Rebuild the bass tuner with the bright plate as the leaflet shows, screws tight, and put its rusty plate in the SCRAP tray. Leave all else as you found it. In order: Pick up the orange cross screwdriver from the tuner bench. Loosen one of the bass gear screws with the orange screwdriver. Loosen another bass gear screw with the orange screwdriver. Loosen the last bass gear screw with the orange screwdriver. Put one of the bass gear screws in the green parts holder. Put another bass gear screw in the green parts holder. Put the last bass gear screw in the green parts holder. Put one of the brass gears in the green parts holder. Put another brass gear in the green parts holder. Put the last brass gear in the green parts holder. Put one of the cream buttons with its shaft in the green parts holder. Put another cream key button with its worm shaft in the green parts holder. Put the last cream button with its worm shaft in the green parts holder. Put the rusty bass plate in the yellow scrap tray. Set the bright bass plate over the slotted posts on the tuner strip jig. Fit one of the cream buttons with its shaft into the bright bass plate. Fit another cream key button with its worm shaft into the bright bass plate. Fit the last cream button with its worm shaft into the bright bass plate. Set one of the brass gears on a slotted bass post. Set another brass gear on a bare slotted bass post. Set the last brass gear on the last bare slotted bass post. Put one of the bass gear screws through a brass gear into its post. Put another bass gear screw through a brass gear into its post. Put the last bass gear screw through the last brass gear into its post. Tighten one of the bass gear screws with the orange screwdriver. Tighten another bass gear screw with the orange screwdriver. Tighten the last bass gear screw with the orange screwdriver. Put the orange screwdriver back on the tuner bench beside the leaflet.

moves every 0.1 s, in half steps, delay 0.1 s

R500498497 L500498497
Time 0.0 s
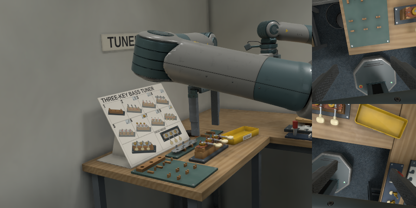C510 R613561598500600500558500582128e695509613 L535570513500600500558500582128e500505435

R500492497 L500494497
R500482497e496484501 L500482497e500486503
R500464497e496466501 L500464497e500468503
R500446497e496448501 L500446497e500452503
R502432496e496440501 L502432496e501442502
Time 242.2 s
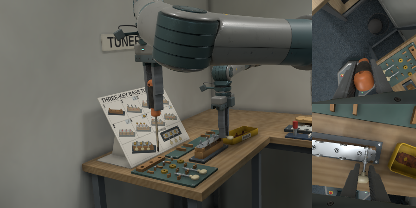C510 R564600591500600500559500581022e618521656 L497543478501600500456500590033e513497397

R456466426
R437480395
R422490371
R418496362e361510399
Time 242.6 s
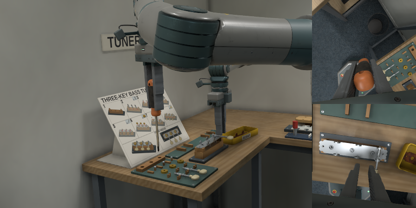C510 R558595582500600500559500581022e607519650 L497543478501600500456500590033e513497397

R418498357
R418500357
R417512360
R421528365
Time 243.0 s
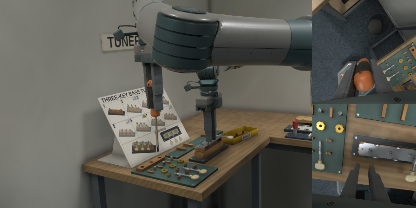C510 R545594559501600500559499581022e585521633 L496544478501600500456500590033e513497397

R426544376
R435554392
R452554421
R471550452
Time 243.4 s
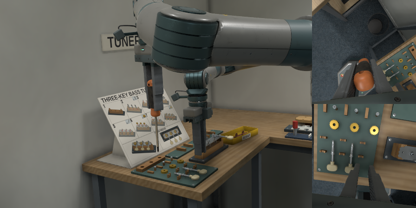C510 R532600538501600501559499581022e571526613 L496543478501600500456500590033e513497397

R488534479
hold
hold
hold
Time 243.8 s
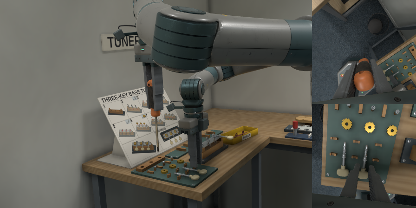C510 R528607532501600500559499581022e568530606 L496543478501600500456500590033e513497397

R503500500
hold
R503506500
R501518502500498500500
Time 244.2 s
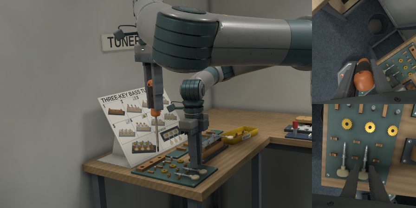C510 R528607532500600500559500581022e568530606 L496543478501600500456500590033e513497397

R501526502
R503526500
R503520500500498503500
R503514500
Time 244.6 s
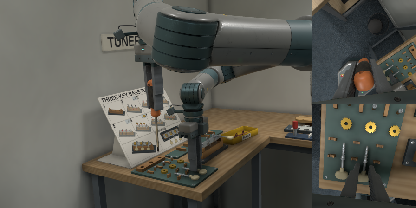C510 R528611532501600500558500581022e568532606 L496543478501600500456500590033e513497397

hold
R504502502500500500500
hold
R503498500500500500478
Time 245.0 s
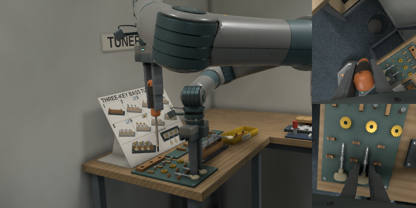C510 R528613532500600500557500582022e569533606 L496543478501600500456500590033e513497397

R503498500
hold
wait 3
R503486500
R506474501
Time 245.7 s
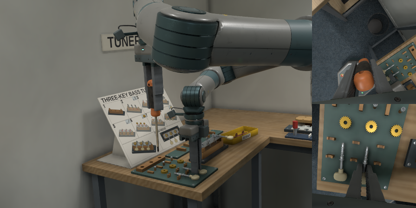C510 R528613532500600500557500582010e569533606 L496543478501600500456500590033e513497397

R517456507
R535446519
R565448545
R591456568
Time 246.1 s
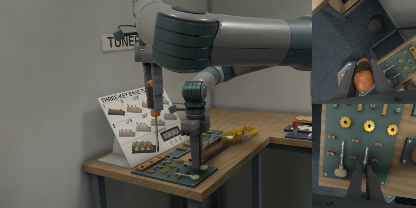C510 R530608533499600500557500582010e569530608 L496543478501600500456500590033e513497397

R607470591500502497500
R611480608
R607488618500502497500
R601494624
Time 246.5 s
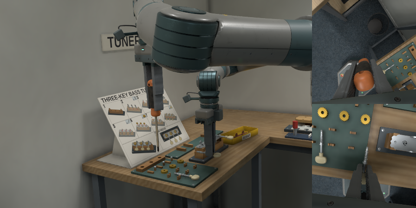C510 R545602546499600500558501582010e578527623 L497543478501600500456500590033e513497397

R592498621
R582498611
R567498590
R550498565
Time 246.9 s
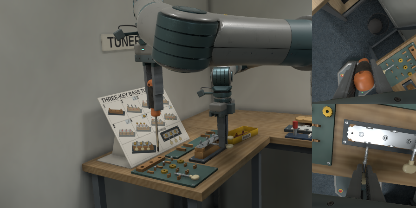C510 R559601565499600500558501581010e596525641 L497543478501600500456500590033e513497397

R530500540
hold
hold
hold
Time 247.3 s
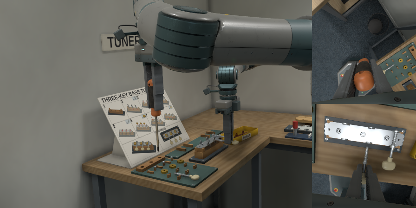C510 R565601573500600500558500581010e605524648 L497543478501600500456500590033e513497397

hold
hold
R495498506
R486498512
R478498518
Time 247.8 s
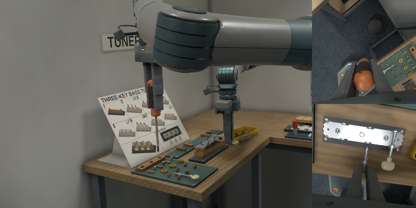C510 R565601574500600500558500581010e605524648 L497543478501600500456500590033e513497397

R475498520
R475498520
R475498520
R478498518
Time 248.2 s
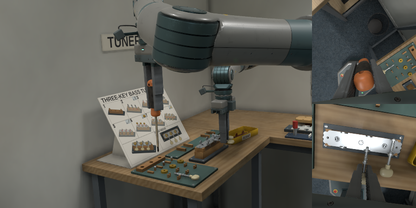C510 R561601577500600500558500581010e605523648 L496543478501600500456500590033e513497397

R481498515
R485498513
R486498512e498492501
Re498492501
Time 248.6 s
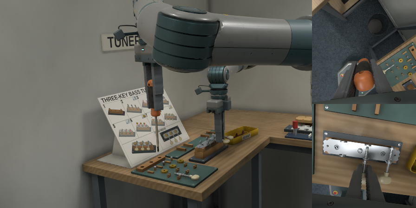C510 R558601579500600500558500581010e605523648 L496543478501600500456500590033e513497397

hold
hold
hold
R503498500500500500512
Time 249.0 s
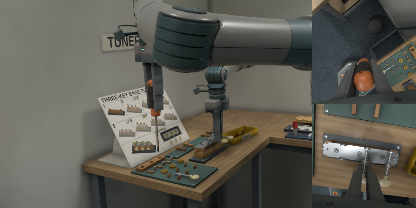C510 R556601580500600500558500581010e605522649 L496543478501600500456500590033e513497397

hold
hold
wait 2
R503488500
R500478497
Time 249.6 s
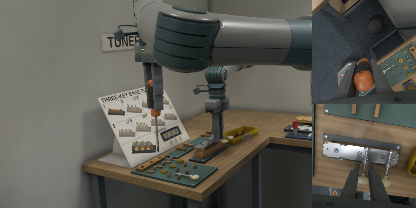C510 R556601580500600500558500581022e605522648 L496543478501600500456500590033e513497397

R490464482
R477458460
R456466426
R438480397
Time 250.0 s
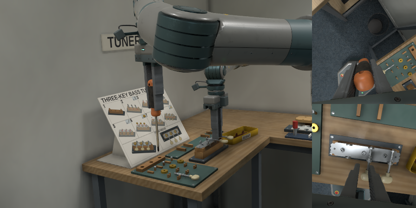C510 R554596577500600500558500581022e602519647 L497543478501600500456500590033e513497397

R425490374
R418496365
R418504362
R418516362
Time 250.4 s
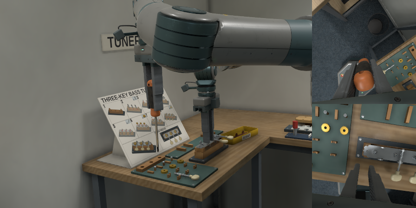C510 R542594557501600500558499581022e585520633 L496544478501600500456500590033e513497397

R420528363
R420536368
R425540374
R431540387
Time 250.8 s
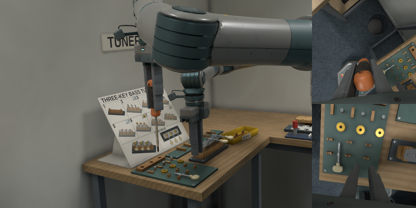C510 R528599535501600500558499581022e569524612 L496543478501600500456500590033e513497397

R452542417
R472542449
R488530479
R495518493
